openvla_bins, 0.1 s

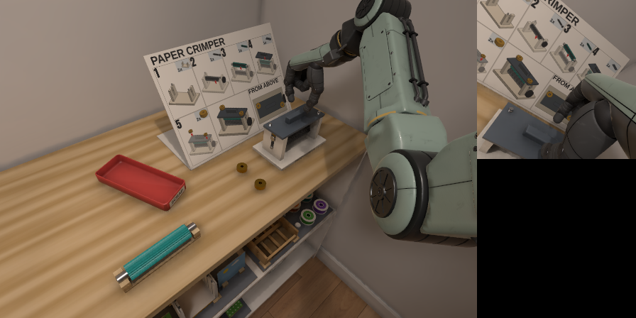R 160 -152 680, -2 72 69, -58 -58 58, 22, tips 19 28 148, 20 85 150, 8 52 90, -14 48 80. Base. Camera 513, 2 -72 -69

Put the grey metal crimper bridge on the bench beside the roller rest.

128 129 129 128 128 128 47 128 129 128 128 127 128 128 128 128 128 128 128 128 128 128
